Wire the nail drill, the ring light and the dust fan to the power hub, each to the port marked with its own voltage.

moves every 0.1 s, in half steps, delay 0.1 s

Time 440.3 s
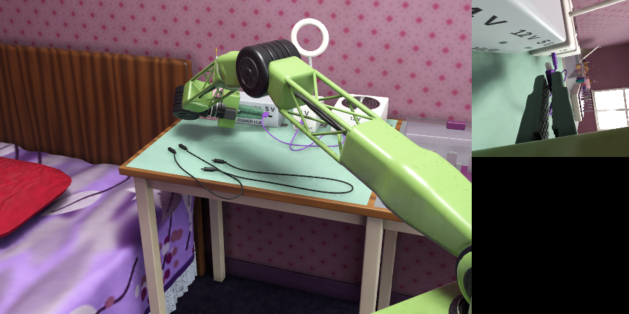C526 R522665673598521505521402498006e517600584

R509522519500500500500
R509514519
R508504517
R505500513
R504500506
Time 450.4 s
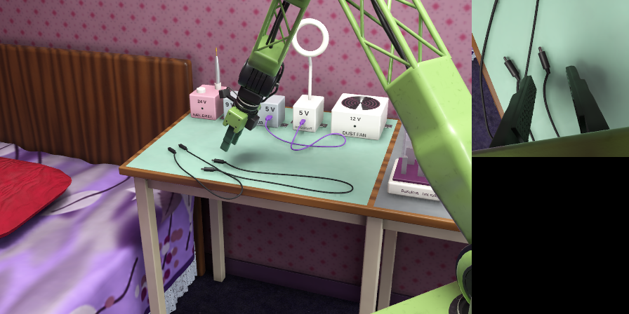C526 R488667619463591520545500589039e549519546

R491508500500492500500
hold
hold
hold
R499504502500500500490
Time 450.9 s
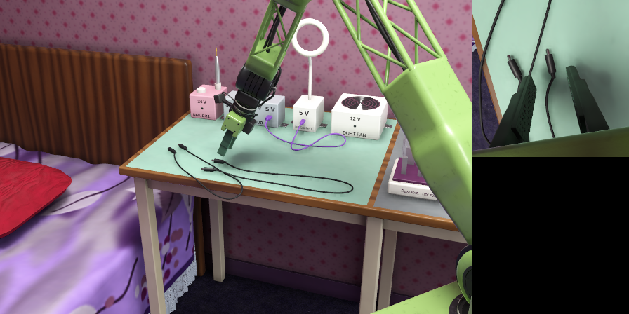C526 R486670618461591517538500592039e548521547

R491518505
R481534509498500499485
R481540509
R483536508
R491526505
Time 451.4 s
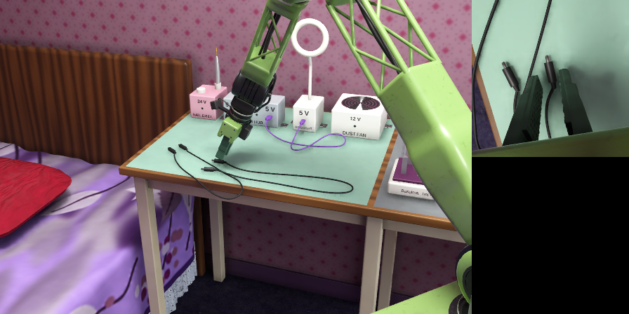C526 R483676620462591516538500592022e544526551

R495520502500502500494
R500510500
R500506500
hold
R500502500500500500484
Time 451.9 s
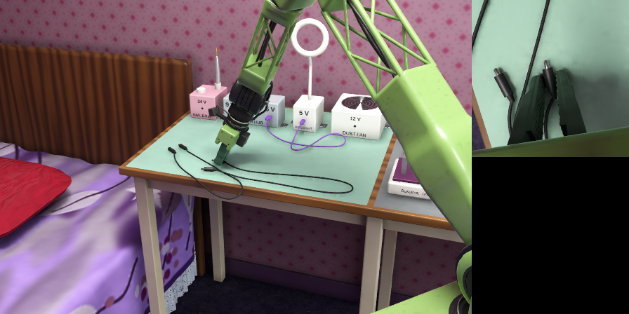C526 R482680620462591516539500592016e542529553

hold
hold
hold
hold
hold
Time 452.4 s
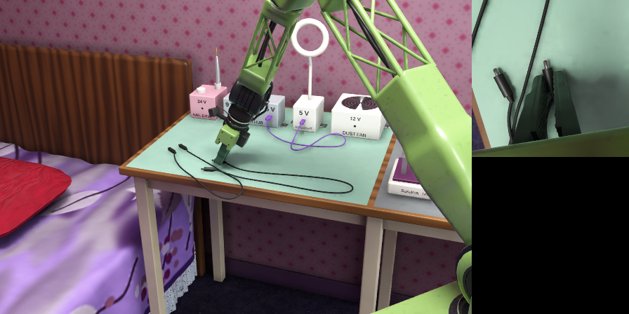C526 R482680620462591516539500592010e542529553

R500482504500510500500
R503464508500522500500
R508456517500530500500
R512462526500532500500
R513468533500532500500
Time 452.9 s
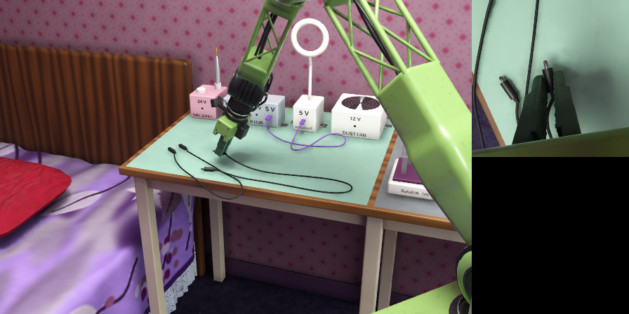C526 R483673624465591523556500583010e544524549

R516470536502530501500
R516476541502530501500
R516482541500530500500
R517486539500528500500
R519488540500528500500
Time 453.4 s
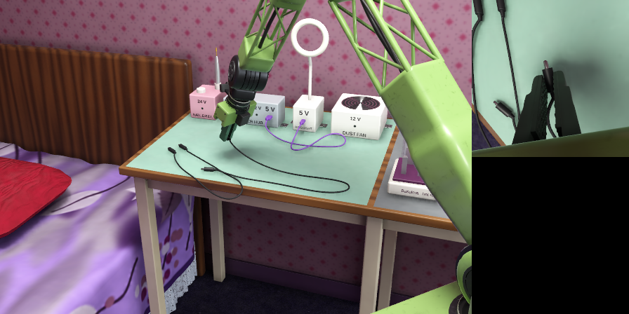C526 R488666634473591532577500564010e546523549

R520490538500530500500
R519494540500530500500
R520494542501532498500
R521496545501534498500
R522498548500536500500
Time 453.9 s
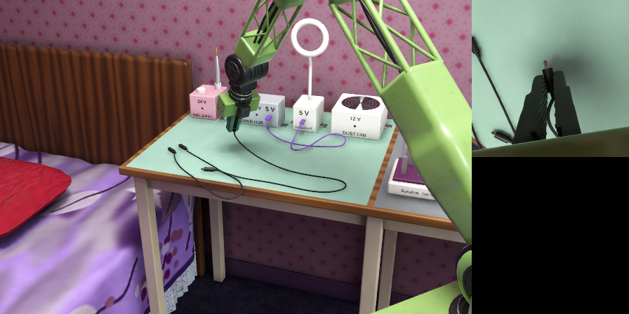C526 R493664644482591538590500543010e546524551

R527502552500540500500
R530506558502546501500
R532510563502550501500
R536516570500554500500
R540522576501560498500
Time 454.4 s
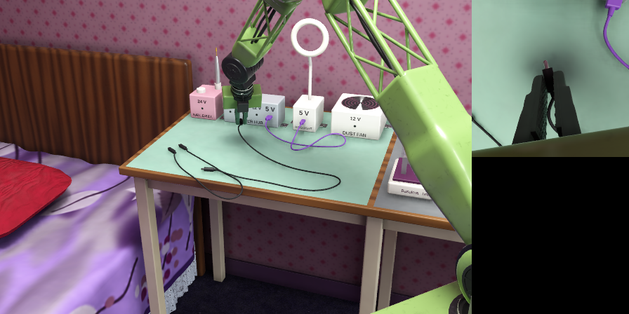C526 R502666662501591542600500497010e545533559

R538524575501556498500
R533522566502544501500
R525516551502528501500
R514510531501514498500
R505504513501506498500
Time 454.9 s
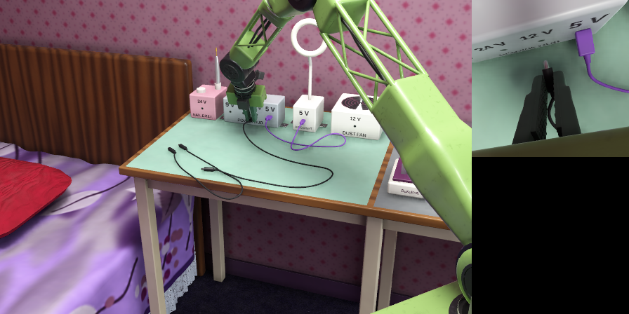C526 R510672677516591539593500463010e544546570

R503500503
hold
hold
hold
R502502510499500502500
R505502518
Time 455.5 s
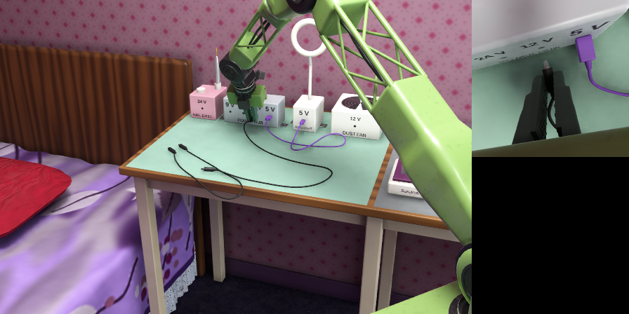C526 R510672678516591539593500462010e544547571

R506502520
R506500516
R508502517
R508500517
R507502519
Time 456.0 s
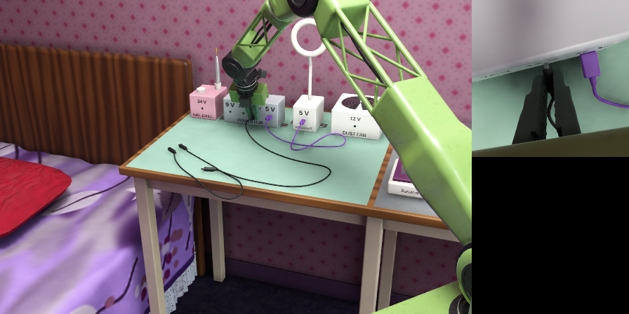C526 R512672682516591538592500462010e545549573

R506502520502500501500
hold
hold
hold
R501502507
R499502502
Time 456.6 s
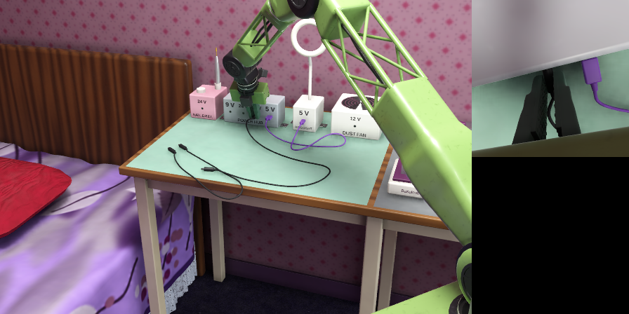C526 R512672683516591538592500462010e545550574

R500502500
R498502499
hold
R501502498
hold
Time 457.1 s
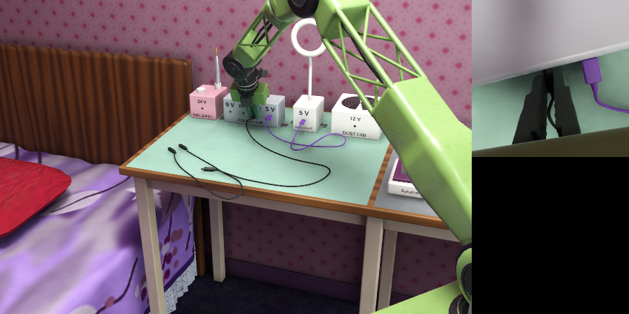C526 R512672683515591539592501462010e545549574

hold
R500500500
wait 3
R498500499500500500512
hold
hold
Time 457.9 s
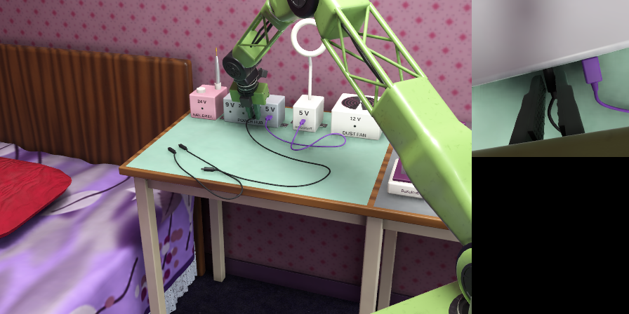C526 R512672683516591539592501462022e545549573

hold
R498492495500494500500
R491474482500480500500
R480458462500464500509
R471460434500448500500
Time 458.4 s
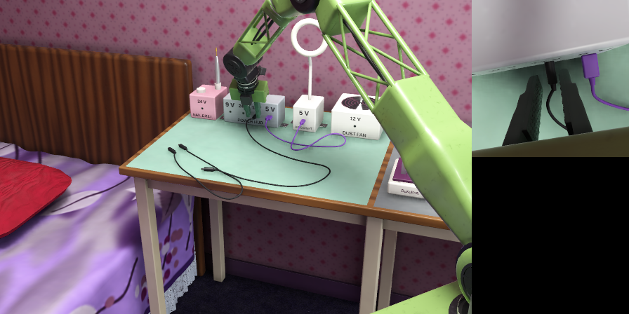C526 R510667679510591541597500476023e546543569

R464470415500440500514
R463480408500442500500
R464490411498446499500
R467494419498450499500
R472496427497456501500
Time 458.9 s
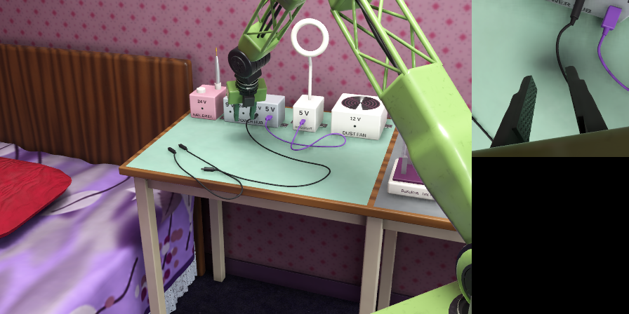C526 R501662658491591541597500523037e549529557

R475498435499460502500
R478500439500464500503
R479500442498466499500
R478502443498466499500
R479504446499466502500
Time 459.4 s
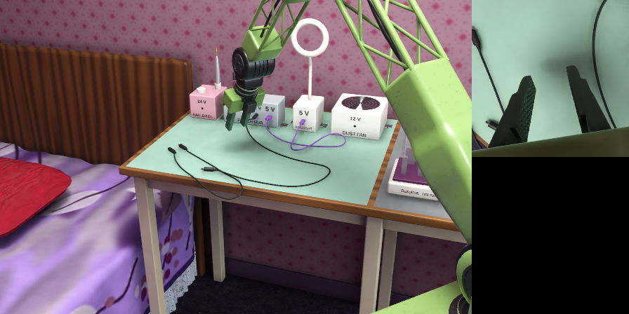C526 R494662640476591534582500558040e550521549

R481502447499468502500
R483502446500468500500
R480504444500466500500
R479506442498464499500
R478508439498462499500
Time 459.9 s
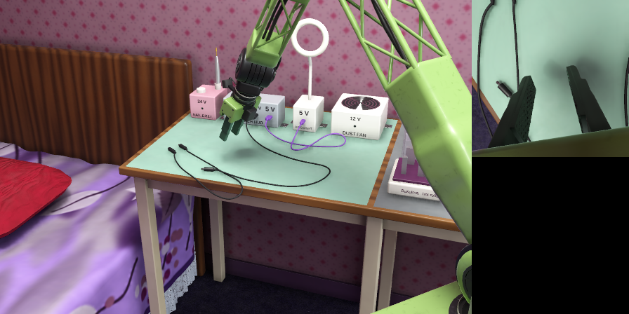C526 R489663625466591525560500580040e549518544

R477512430500458500500
R475514426500456500500
R474518437500456500500
R474524452500458500500
R478524472497468501500
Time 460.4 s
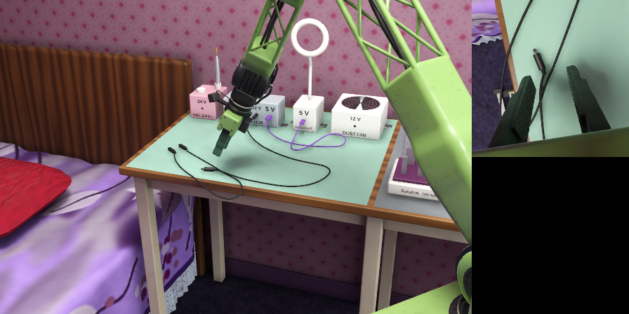C526 R483666609460591513529499596040e547517542

R484518488497482501500
R494510499500492500500
R497504501
hold
hold
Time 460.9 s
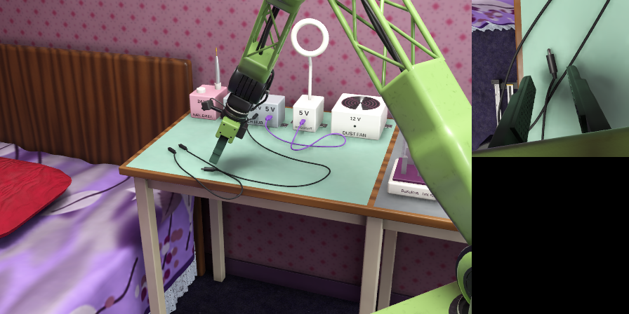C526 R480670607459591507516500599040e544520544

hold
hold
R501498503
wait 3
R490518502500500500489
R480536504500500500482
R478544505
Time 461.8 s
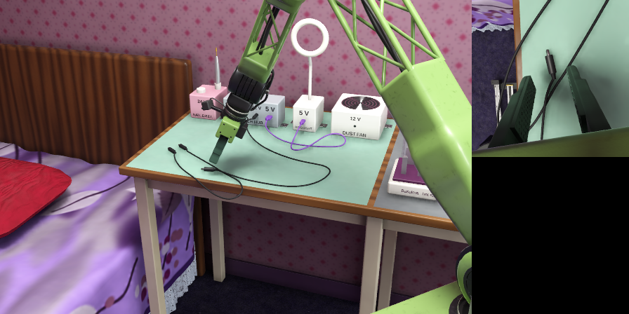C526 R478672607459591507517500599037e542523546

R483536503500500500488
R490526502
R495520502500500500496
R497512501
R500506500
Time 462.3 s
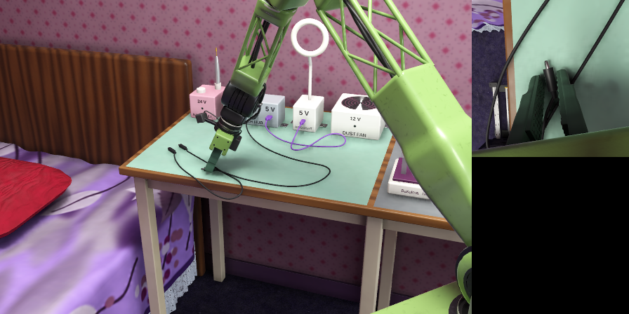C526 R475680608459591507517500599016e538528549

hold
R500502500
R500502500500500500484
hold
hold
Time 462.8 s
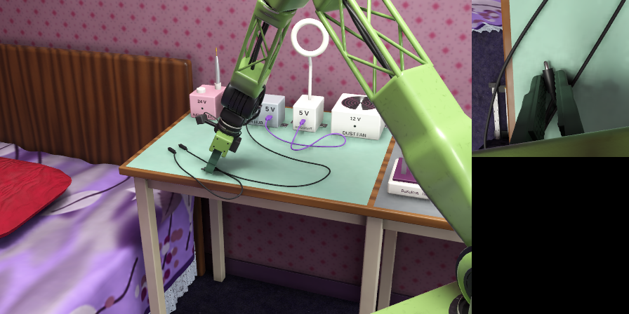C526 R475680608459591507517500599011e538528550

hold
hold
hold
R504480502500514500500
R513460506499528497500
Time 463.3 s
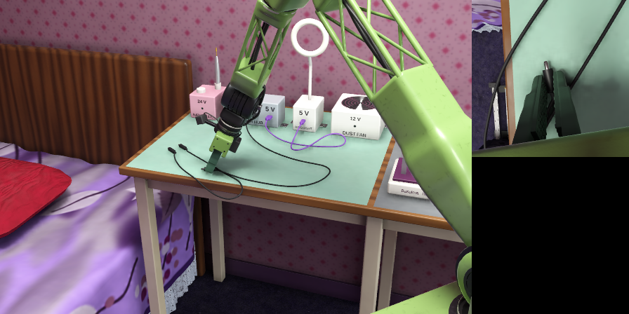C526 R475680608459591507518500598010e538528550

R532454513498534495500
R549464518496536494500
R565470521495534491500
R575474524494534489500
R583482525494534489500
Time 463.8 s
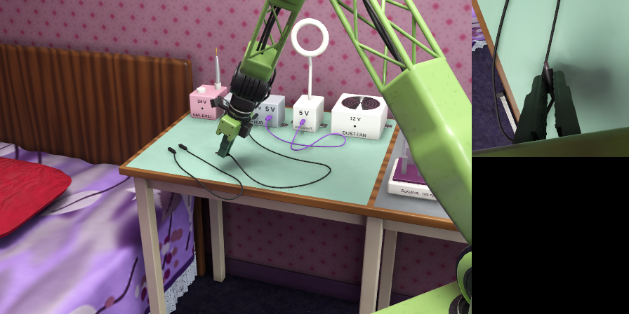C526 R487670612468593516548501588010e545519544

R589484526493536490500
R597484529493540490500
R602486532495544491500
R607490532496544494500
R607494532497544497500
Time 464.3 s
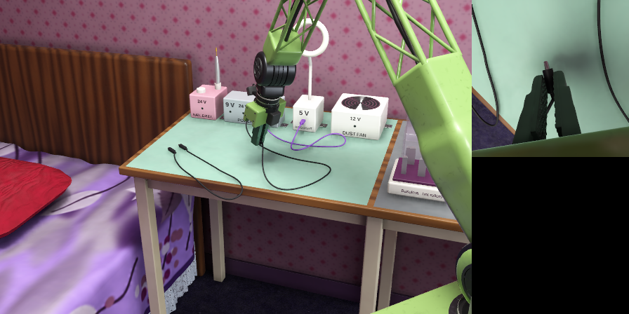C526 R516665621483596521579500562010e559513544

R607496532499546497500
R604500533501546498500
R606502534503546499500
R606504534504544500500
R600506531506542501500
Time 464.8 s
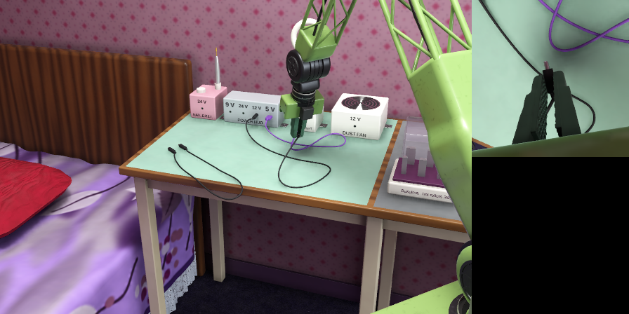C526 R545665630494596527597500524010e572512548

R590508529507540499500
R578508527507536499500
R568506525510530498500
R562508522510526498500
R558508518509526500500
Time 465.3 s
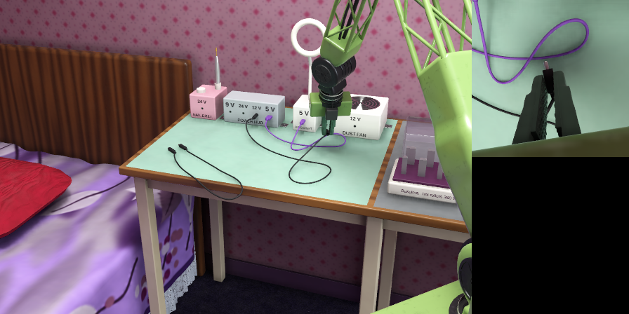C526 R564667636503594534600499496010e579512551

R555508519509526500500
R557508524510526498500
R558510531510528498500
R549512538507526499500
R536512541504522500500
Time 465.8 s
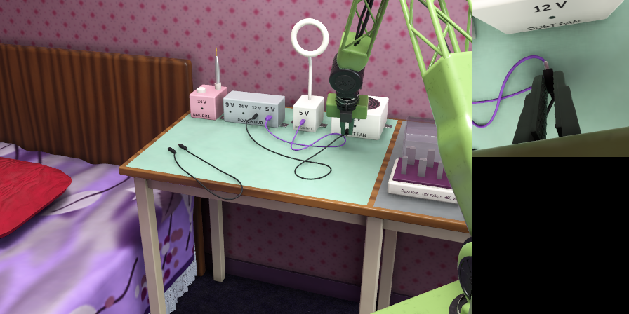C526 R580670644513591540595500469010e585516557

R521510530502516501500
R509504518500510500500
R503500508
hold
R500500500
